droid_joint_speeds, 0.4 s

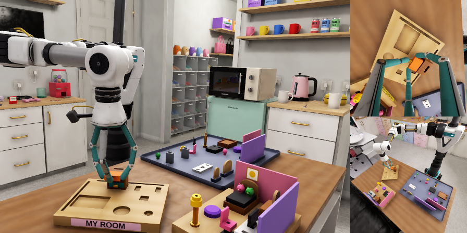R joints 100 67 -97 94 94 -87 -99, 587 -463 80, -4 5 -100, -59 81 6, 30, tips 0 -4 199, 26 14 200, -26 15 200. Torso joints 267. Base. Camera 1124 -841 374, -64 74 -20, 75 66 3

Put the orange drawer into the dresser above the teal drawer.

[0.03, 0.00, -0.06, 0.01, 0.00, 0.04, 0.00, 0.92, 0.000, 0.000, 0.000, 0.000, 0.000, 0.000, 0.000, 0.000, 0.000, -0.008, 0.000, 0.000, 0.000]
